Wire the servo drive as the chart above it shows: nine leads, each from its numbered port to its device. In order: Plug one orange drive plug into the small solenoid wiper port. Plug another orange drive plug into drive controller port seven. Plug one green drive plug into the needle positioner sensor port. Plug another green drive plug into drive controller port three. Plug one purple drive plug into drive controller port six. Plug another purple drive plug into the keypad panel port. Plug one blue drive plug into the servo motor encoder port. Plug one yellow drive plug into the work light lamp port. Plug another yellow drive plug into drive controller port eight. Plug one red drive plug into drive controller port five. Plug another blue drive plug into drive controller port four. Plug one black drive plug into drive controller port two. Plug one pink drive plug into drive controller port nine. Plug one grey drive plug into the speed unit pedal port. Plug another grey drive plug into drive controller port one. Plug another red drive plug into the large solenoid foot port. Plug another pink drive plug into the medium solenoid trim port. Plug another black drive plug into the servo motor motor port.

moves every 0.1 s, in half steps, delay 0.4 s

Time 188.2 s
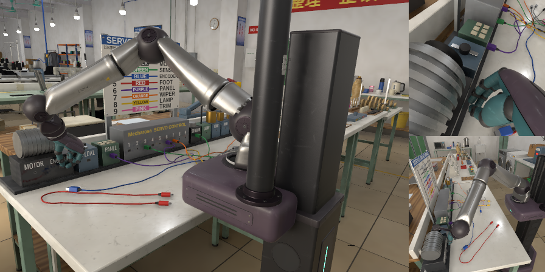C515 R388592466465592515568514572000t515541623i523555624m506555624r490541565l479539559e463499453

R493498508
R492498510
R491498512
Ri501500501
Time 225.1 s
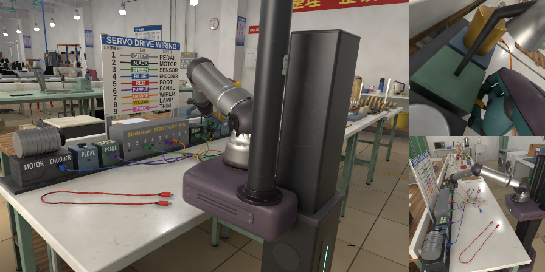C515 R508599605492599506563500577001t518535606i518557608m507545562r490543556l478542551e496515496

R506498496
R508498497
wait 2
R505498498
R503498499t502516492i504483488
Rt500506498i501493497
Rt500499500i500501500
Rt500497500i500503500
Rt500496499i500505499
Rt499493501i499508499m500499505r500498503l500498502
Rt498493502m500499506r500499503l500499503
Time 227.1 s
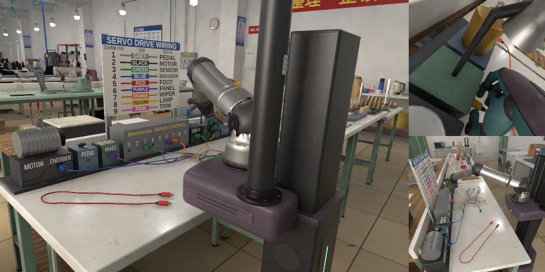C515 R509599605492599506563500577012t518527606i518565608m507544572r490541563l479540557e497515496

R530476469518502520500r500499501
hold
R506494491
hold
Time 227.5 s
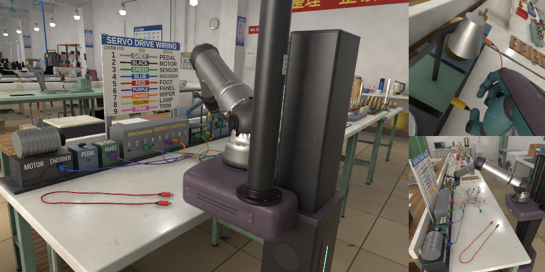C515 R514591602482597515564500577010t517529606i518565608m507544574r490541565l479539559e500502491

hold
hold
R503500482500486500500t500497500i500503500
R503502465498468499500
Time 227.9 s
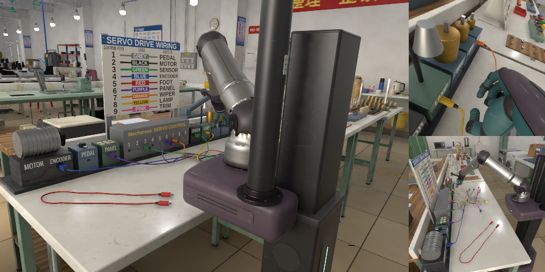C515 R517588598474594522565500576010t517529606i518565608m507544574r490540566l478540559e505495488

R508502443498448499500
R507502429497432497500
R506498421499422497500
R503494417500418496500
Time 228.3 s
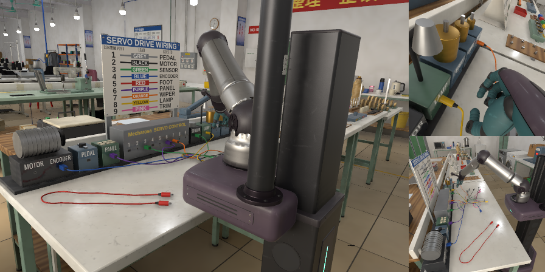C515 R518588597474594522564500577011t517529606i518566608m507544574r490540566l478540559e506494488

R502490415501416496500
R502488415501414496500
R503490413501414498500
R504490413503414499500
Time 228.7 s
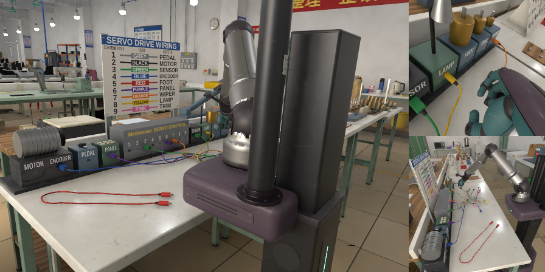C515 R519590587470595510535501594015t517526606i518568608m507544574r490540566l478540559e530486486

R505492412503414499500
R505494412503414499500
R503496411503414499500
R503498411503414499500
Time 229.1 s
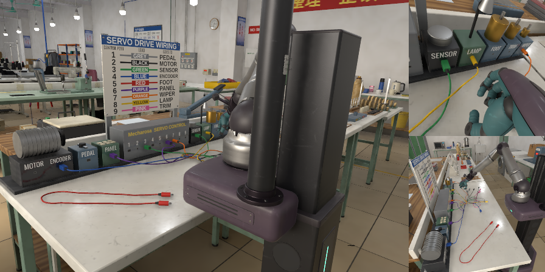C515 R519589572472596496488501599015t517526606i518568608m507544574r490540566l478540559e562487480

R504498409503416499500e561556483
R502498408503416499500e548550489
R502500408503416499500
R502500408503414499500
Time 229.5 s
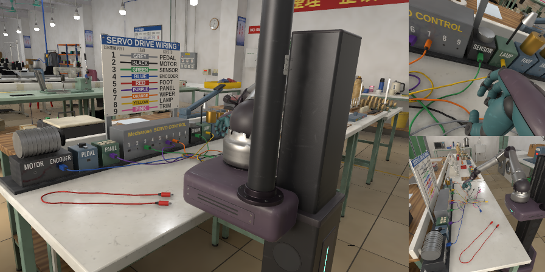C515 R520589556480597484439500579015t517526606i518568608m507544574r490540566l478540559e584499473

R502500408503414499500
R503500406503414499500
R503500406503416499500
R503502406503416499500
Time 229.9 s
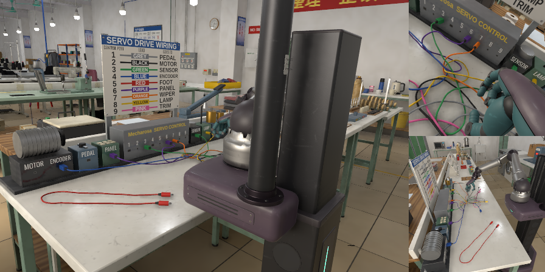C515 R521588541490597479409500542015t517526606i518568608m507544574r490540566l478540559e591505472

R501504406502416501500e501516509
R502512408502418501500e499518513
R503532413502422501500
R502552421502428501500
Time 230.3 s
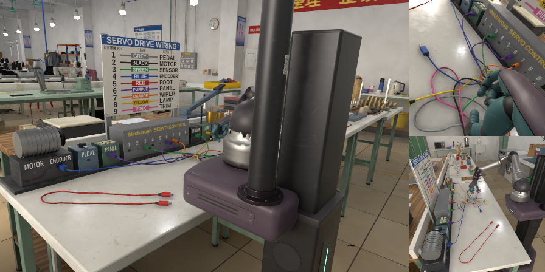C515 R522588529500598479400500502015t517526606i518568608m507544574r490540566l478540559e592507472

R501566432500438500500
R501564444500450500500
R502544462500468500500
hold
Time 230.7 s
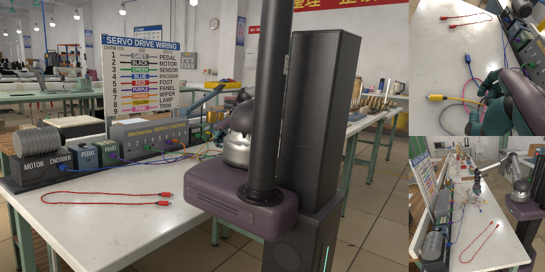C515 R523590514508598484410500457015t517526606i518568608m507544574r490540566l478540559e592510473

R501508492
hold
hold
hold
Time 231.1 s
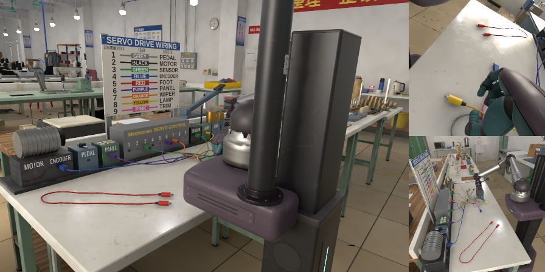C515 R524601504512598488428500431015t517526606i518568608m507544574r490540566l478540559e591514477

hold
hold
R496500499
R494500500
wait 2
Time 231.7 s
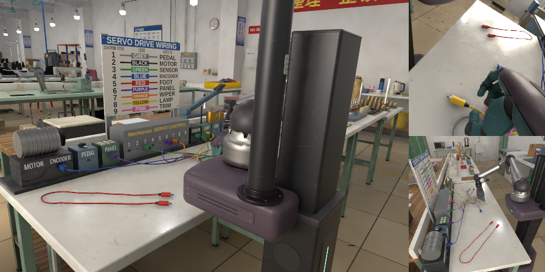C515 R524602504513598488429500430015t517526606i518568608m507544574r490540566l478540559e591515477

hold
R512512486500494500500
R521524474500490500500
R527534470498488499500e516518491
R523536475
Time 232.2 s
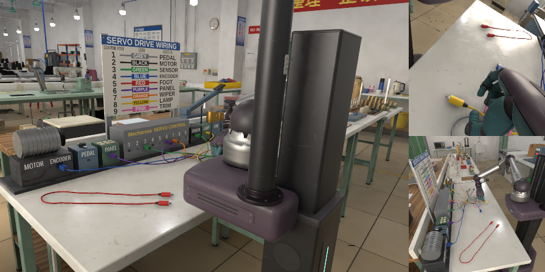C515 R523602504513598488429500430015t517526606i518568608m507544574r490540566l478540559e591515477

R516536483500494500500
R508530490
R502520494
hold
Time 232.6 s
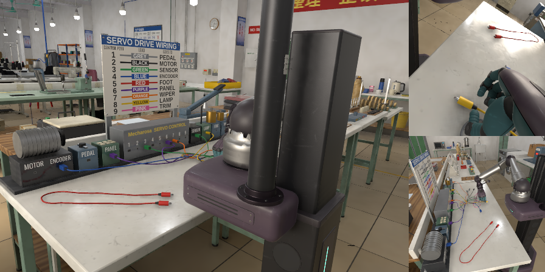C515 R526606501513598488432500427015t517526606i518568608m507544574r490540566l478540559e592516476

hold
Rt500505500i500495500
hold
Ri500495500
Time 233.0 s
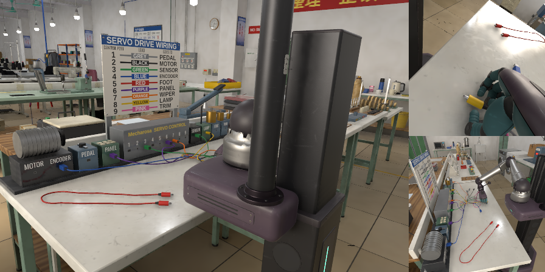C515 R528610499513598488434500425015t517526606i518568608m507544574r490540566l478540559e594519476

Ri501495500
Ri501495500
Rt500502500i501495500
Rt500503500i500495500
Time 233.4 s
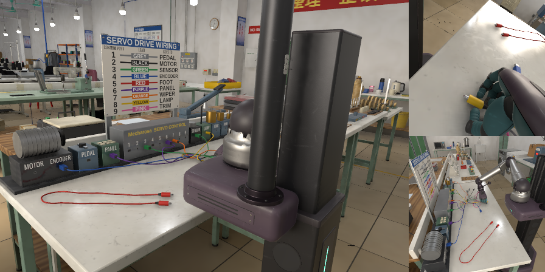C515 R528610499513598488434500425009t517530606i518564608m507544574r490540566l478540559e594519476

Rt500501500i500499500
Rt501504498i501495498m500500499
Rt501509496i502491495m500500497r500500497l500500498
Rt501512494i502488493l501500497
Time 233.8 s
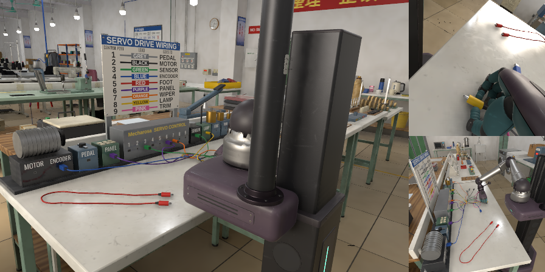C515 R528610499513598488434500425005t517532607i519558608m507544574r490540566l478540559e594519476

Rm500500497r500500497
Rt501509496i502491495m500500497r500500497l501501498
Rt500505498i501494497m500500497r500500497l501500498
Ri501494498m500500497r500500497l500500498
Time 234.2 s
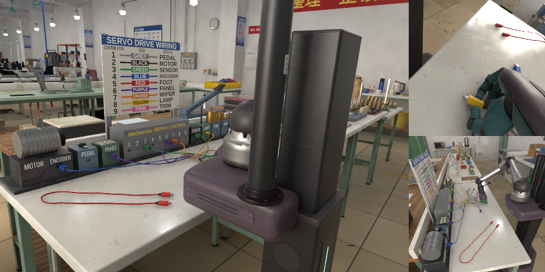C515 R528610499513598488434500425002t518533606i519557608m507544572r490540563l479540558e594519476

Rm500500497r500500497l500500498
Rm500500497l500500498
Rt501506497i501492496m500500497r500501498l500501498
Rt501507497i502491495m500500497l500501498
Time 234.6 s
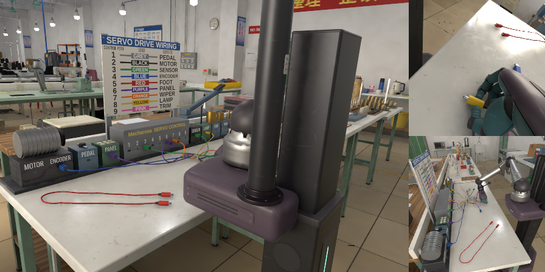C515 R528610499513598488434500425002t517534606i519557608m507544568r490540560l479540555e594519476

R499488497t501505498i502493497m500501498r499501499
R498468499501502498500i501493497r499501499l500501499
R495440507501514498500m500501499l500501499
R486416518501536496500r500501499
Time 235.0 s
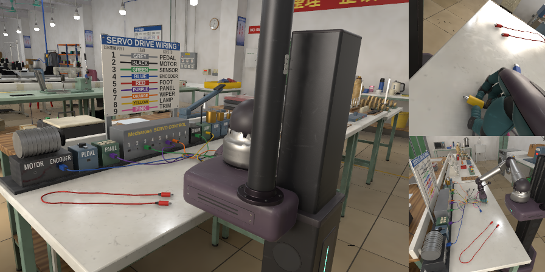C515 R528610499513598488434500425002t517534606i518557608m507544564r491541557l479541552e594519476

R479406530504556495500e507440455
R474406539505570493500e504436452
R470424544505578493500t501506497i502492495r500501500e498440456
R468452548506582491500t501507497i502491495e492446467
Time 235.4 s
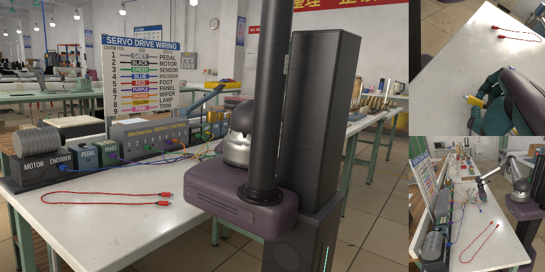C515 R527605500514598488431501428002t518534606i518557609m507545563r490542557l478542551e593516475

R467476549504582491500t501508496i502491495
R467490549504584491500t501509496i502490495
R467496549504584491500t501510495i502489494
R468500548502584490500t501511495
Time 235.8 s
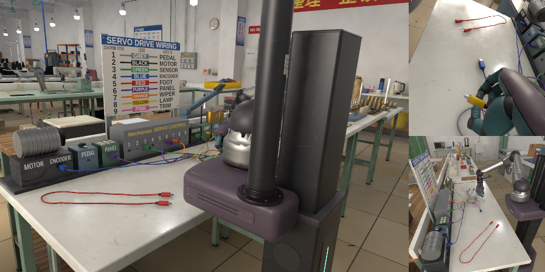C515 R523590507512598485408506460002t518534606i519557608m507545562r490542556l478542551e594506468

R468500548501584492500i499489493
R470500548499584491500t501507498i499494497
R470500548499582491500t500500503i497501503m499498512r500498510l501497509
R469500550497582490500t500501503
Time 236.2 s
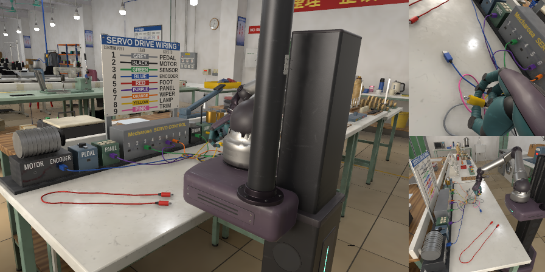C515 R517589515510598481401512507000t518539604i522550606m507545562r490543556l478542551e590497465

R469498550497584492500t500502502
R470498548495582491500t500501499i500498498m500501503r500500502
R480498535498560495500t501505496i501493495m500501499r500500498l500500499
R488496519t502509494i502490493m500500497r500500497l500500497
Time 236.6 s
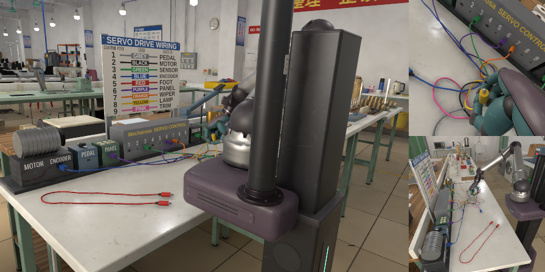C515 R512589524505597476419518556000t517539606i519552609m506543571r490541564l479539558e577484466

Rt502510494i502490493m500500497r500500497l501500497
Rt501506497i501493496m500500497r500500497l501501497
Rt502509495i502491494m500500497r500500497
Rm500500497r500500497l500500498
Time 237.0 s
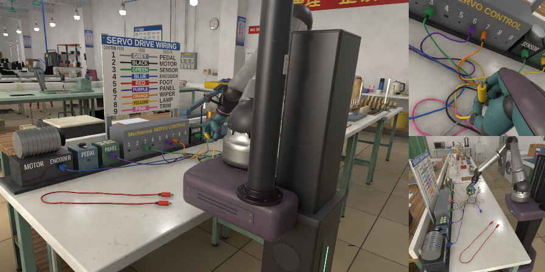C515 R507589530499596473444522580000t517540606i519551608m506544573r490541565l479539559e564477467

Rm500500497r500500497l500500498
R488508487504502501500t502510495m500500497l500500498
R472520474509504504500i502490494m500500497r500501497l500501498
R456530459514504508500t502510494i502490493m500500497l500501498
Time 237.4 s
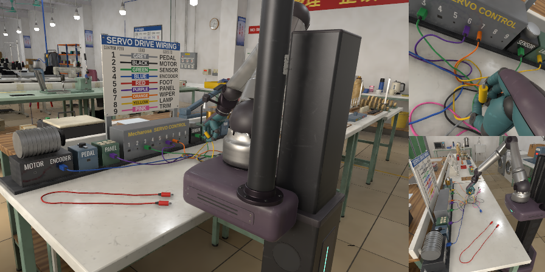C515 R507589530498596473446522581000t517540606i519551608m506544569r490541561l479540555e561476467

R448536453518506509500m500501498
R447538451518506509500m500501498r499501499l500501499
R445540450519506507500t502510494
R447540451519506507500r500501499l500501499
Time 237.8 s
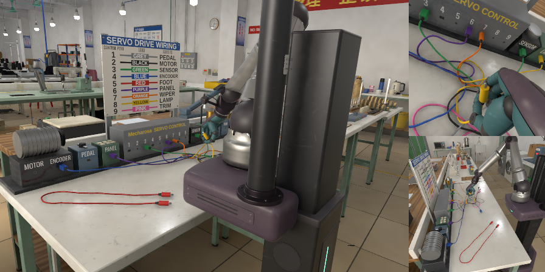C515 R504591527496597477447518583000t517541606i520550607m506544564r490541557l479540552e559475467

R448540453517504507500r500501499
R454536460513504505500
R460536467
R465534473
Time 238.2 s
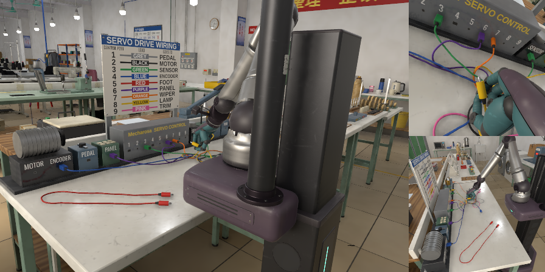C515 R495597521491599486449508586000t517541606i520550607m506545563r490542557l478541551e553473468

R468534477502502501500t501509495
R471532480t501504498i501496497m500501498r500501498l500501498
R473530483502500501500t500500499i500500499m500501499r500501499l500500499
R478522485i500500499m500500502r500500502l501499502
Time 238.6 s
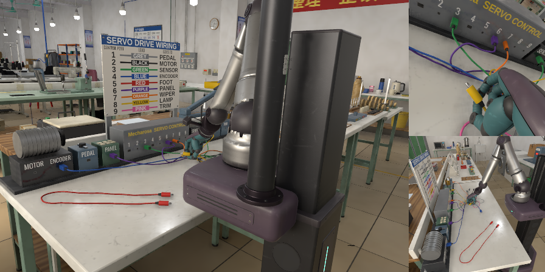C515 R487604514488599493451501587000t517541606i520550607m506545563r490543556l478542551e538473473

Rt500500499m500499504r500499504l501498503
Rm500499505l501499503
Rr500499503l500499502
R501500498m500499502l500500502
